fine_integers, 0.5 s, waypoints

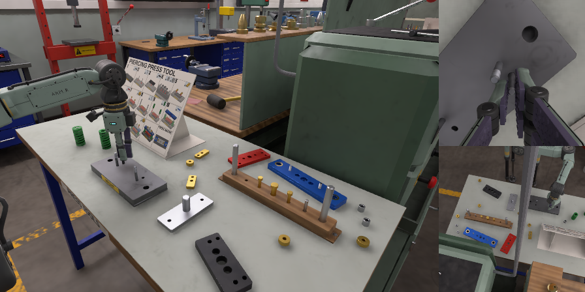R 625 315 59, 0 -1 -100, 71 70 0, 7. Base. Camera 287 -396 485, 65 60 -47, 69 -73 2
62496,31530,5903,12069,28943,-51,680,0,0,0

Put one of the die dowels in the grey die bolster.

62507,31534,5809,12064,28938,-46,1798,-20,13,1
